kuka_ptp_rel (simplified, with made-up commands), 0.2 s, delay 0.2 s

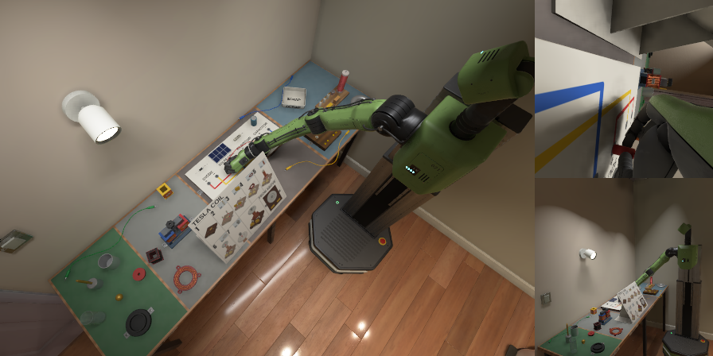R joints -4 45 46 14 -18, 416 -659 36, 37 -77 -53, 90 43 1, 0, tips 16 36 105, 19 57 108, 7 45 62, -10 43 56. Torso joints 762. Base. Camera 734 -56 1238, -31 -30 -90, -71 70 1

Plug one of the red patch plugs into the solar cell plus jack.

PTP_REL {A1 0.30, A2 -0.20, A3 -0.64, A4 0.38, A5 0.02}
SET_thumb({thumb_x 0.1, thumb_y 0.2, thumb_z 1.0})
